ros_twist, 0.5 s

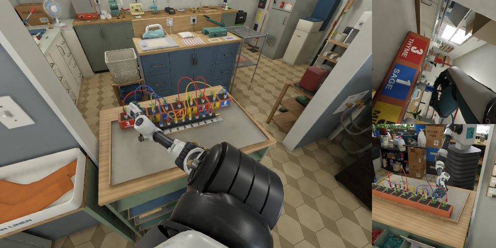R 576 -595 131, 28 -92 -28, 96 24 16, 0, tips 15 39 105, 19 55 107, 6 44 63, -10 41 57, -22 41 51. Base. Head -64 45. Camera 25 -76 704, 31 -64 -71, -90 -44 0

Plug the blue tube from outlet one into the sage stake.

twist: {linear: {x: 0.003, y: 0.000, z: 0.013}, angular: {x: 0.00, y: 0.00, z: 0.00}}
gripper: {position: 0.000}
thumb: {thumb_x: 0.000, thumb_y: -0.001, thumb_z: 0.002}
index: {index_x: -0.001, index_y: 0.003, index_z: 0.001}
middle: {middle_x: 0.000, middle_y: 0.000, middle_z: 0.000}
ring: {ring_x: -0.002, ring_y: 0.003, ring_z: -0.003}
little: {little_x: -0.001, little_y: 0.003, little_z: -0.001}
cmd_vel: {linear: {x: 0.000, y: 0.000}, angular: {z: 0.000}}
head: {pan: 0.00, tilt: 0.00}
